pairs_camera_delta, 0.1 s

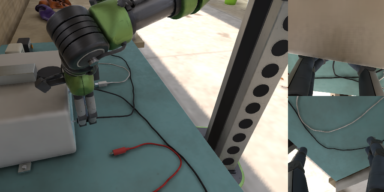R -157 -253 809, -9 82 56, -98 -18 10, 126, tips 0 -75 146, 12 74 147, -12 74 147. L -144 51 513, -5 81 59, -42 -55 72, 6, tips 0 13 144, 12 -10 146, -12 -11 146. Base. Camera 412, 6 -81 -58

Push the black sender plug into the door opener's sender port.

R: position x=+0 y=+0 z=+0 | L: position x=-12 y=+1 z=-6 rotation rx=-0.4 ry=-0.5 rz=+0.7 grip=-6 thumb thumb_x=+0 thumb_y=-20 thumb_z=-10 index index_x=+0 index_y=+16 index_z=-7 middle middle_x=+0 middle_y=+17 middle_z=-8 | base forward=+0 left=+0 turn_left=+0.0
